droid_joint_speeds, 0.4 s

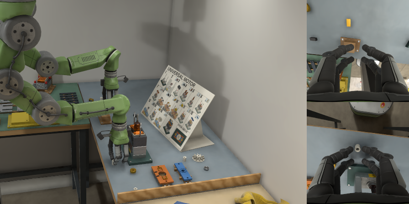R joints -17 -20 52 55 146 106 65, 431 -93 825, 0 0 -100, -14 99 0, 20, tips 18 -18 146, 18 18 147, -18 18 146, -18 -18 146. L joints 10 -19 63 55 138 122 -137, 469 269 910, 0 0 -100, 10 -99 0, 19, tips 18 17 146, 18 -17 146, -18 -17 146, -18 17 147. Torso joints 822. Base. Camera 123 -1384 1703, 30 86 -42, 95 -30 7

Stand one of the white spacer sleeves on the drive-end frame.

[0.00, 0.01, -0.02, -0.01, 0.01, -0.02, 0.01, 0.86, 0.000, 0.005, -0.001, 0.000, -0.005, 0.002, 0.000, -0.005, 0.002, 0.000, 0.005, -0.001, 0.00, 0.00, 0.00, 0.00, 0.00, 0.00, 0.00, 0.85, 0.000, 0.000, 0.000, 0.000, 0.000, 0.000, 0.000, 0.000, 0.000, 0.000, 0.000, 0.000, 0.000, 0.000, 0.000, 0.000]
